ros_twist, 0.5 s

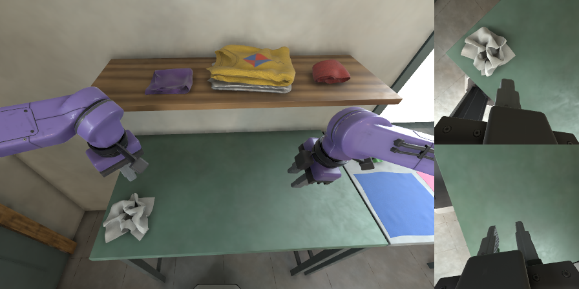R 405 -212 185, 17 17 -97, 98 2 18, 30. L 400 225 208, 8 7 -99, 69 -73 0, 0. Base. Head 0 48. Camera 129 0 623, 67 0 -74, 0 -100 0

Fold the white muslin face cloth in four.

right_twist: {linear: {x: 0.000, y: 0.000, z: -0.096}, angular: {x: 0.00, y: 0.00, z: 0.00}}
right_gripper: {position: 0.030}
left_twist: {linear: {x: 0.000, y: 0.000, z: -0.096}, angular: {x: 0.00, y: 0.00, z: 0.00}}
left_gripper: {position: 0.000}
cmd_vel: {linear: {x: 0.000, y: 0.000}, angular: {z: 0.000}}
head: {pan: 0.00, tilt: 0.00}
